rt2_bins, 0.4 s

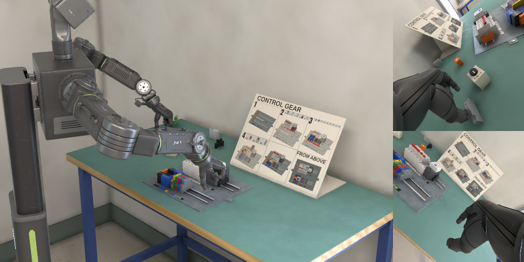R 431 -328 150, 0 1 -100, 90 43 0, 21, tips 12 16 104, 12 62 105, 5 37 62, -9 34 56, -18 33 50. L 490 360 80, -1 0 -100, -80 61 0, 27, tips 13 -12 104, 12 -66 105, 6 -37 62, -8 -34 56, -18 -33 49. Base. Camera -183 -1916 973, 32 88 -35, 94 -34 -1

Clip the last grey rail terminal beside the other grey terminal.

0 128 128 128 128 128 128 189 128 128 128 128 128 128 128 128 128 128 128 128 128 128 128 129 132 122 128 127 124 167 128 128 128 128 128 128 128 128 128 128 128 128 128 128 128 128 128 128
